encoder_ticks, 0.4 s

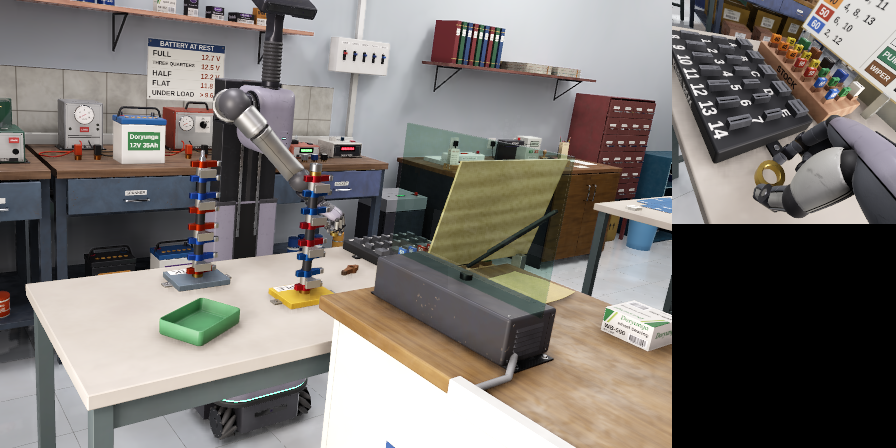R joints 103 27 40 108 16 14 -59, 452 37 71, -18 33 -93, 87 49 0, 15, tips 13 18 105, 13 55 106, 6 37 56, -8 35 50. Torso joints 809. Base. Camera 1915 -1070 586, -77 58 -26, 58 81 10
3220,2356,2503,3273,2228,2210,1379,15,13,18,105,13,55,106,6,37,56,-8,35,50,809,0,0,2048

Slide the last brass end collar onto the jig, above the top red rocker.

3398,2430,2367,3262,2270,2064,1392,0,14,24,104,14,48,104,6,37,56,-8,35,50,809,0,0,2048
